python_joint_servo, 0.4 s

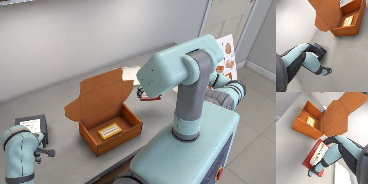R joints -7 70 16 118 114 -80 -9, 376 -380 907, 0 -1 -100, 66 75 0, 81, tips 12 -16 101, 18 92 102, 4 92 105. L joints 33 31 -3 126 99 -129 45, 441 176 952, 0 0 -100, -71 70 0, 50, tips 12 -8 104, 18 -71 105, 4 -71 105. Torso joints 230. Base. Camera -72 421 1669, 42 -65 -63, -79 -61 10
right.servo_j([-0.115, 1.219, 0.284, 2.059, 1.997, -1.393, -0.162])
right.gripper.move(0.081)
right.move_thumb(0.012, -0.016, 0.101)
right.move_index(0.018, 0.092, 0.102)
right.move_middle(0.004, 0.092, 0.105)
left.servo_j([0.581, 0.533, -0.046, 2.204, 1.732, -2.253, 0.787])
left.gripper.move(0.050)
left.move_thumb(0.012, -0.008, 0.104)
left.move_index(0.018, -0.071, 0.105)
left.move_middle(0.004, -0.071, 0.105)
torso.move(0.230)
base.move(0.000, 0.000, 0.000)

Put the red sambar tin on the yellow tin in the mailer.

right.servo_j([0.085, 1.221, 0.067, 2.161, 2.032, -1.442, -0.173])
right.gripper.move(0.080)
right.move_thumb(0.010, 0.005, 0.105)
right.move_index(0.017, 0.074, 0.106)
right.move_middle(0.004, 0.075, 0.106)
left.servo_j([0.581, 0.533, -0.046, 2.203, 1.732, -2.253, 0.786])
left.move_index(0.018, -0.070, 0.105)
